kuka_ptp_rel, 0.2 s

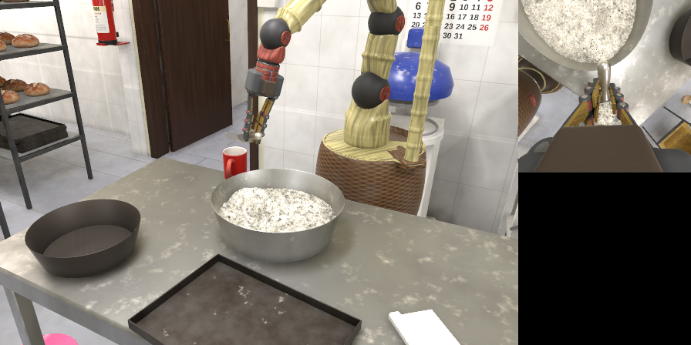R joints -22 -11 30 105 -7 42 -66, 504 167 1143, 24 1 -97, 97 4 24, 18. Torso joints 264. Camera 808 1249 1550, -26 -87 -42, -96 29 -1

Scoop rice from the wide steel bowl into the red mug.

PTP_REL {A1 -0.02, A2 0.05, A3 0.01, A4 -0.02, A5 -0.01, A6 -0.04, A7 0.03}
GRIP(0.0)
